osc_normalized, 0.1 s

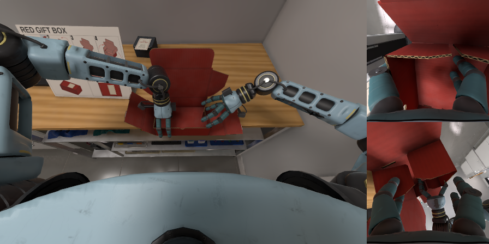R 373 -101 926, -15 79 -59, -91 11 39, 104, tips 19 -62 132, 19 57 134, -19 58 134, -19 -60 133. L 351 74 869, -22 0 -98, 98 0 -22, 95, tips 19 56 131, 19 -55 131, -19 -55 131, -19 56 131. Base. Head 0 63. Camera 108 -2 1358, 46 0 -89, -1 -100 0

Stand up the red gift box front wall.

[-0.006, 0.000, -0.036, -0.013, -0.131, 0.005, -1.00, 0.000, -0.007, 0.000, 0.000, 0.000, 0.000, 0.000, 0.000, 0.000, 0.000, -0.012, -0.004, -0.003, 0.000, 0.001, 0.000, 0.000, 0.000, -0.43, 0.000, 0.000, 0.000, 0.000, -0.006, 0.000, 0.000, 0.000, 0.000, 0.000, 0.000, 0.000, 0.000, 0.000, 0.000, 0.000, 0.000]
